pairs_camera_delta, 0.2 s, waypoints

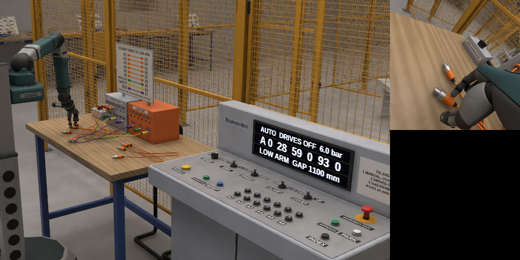R -773 -32 3415, -5 96 29, 36 -26 90, 21, tips 15 21 124, 17 70 125, 6 44 68. Base. Camera 1824, 2 -96 -28

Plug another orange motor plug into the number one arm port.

position x=+9 y=-15 z=-7 rotation rx=+0.0 ry=+1.0 rz=+0.3 grip=-4 thumb thumb_x=+0 thumb_y=+4 thumb_z=+0 index index_x=-2 index_y=-1 index_z=+1 middle middle_x=+0 middle_y=+0 middle_z=+5 | base forward=+0 left=+0 turn_left=+0.0
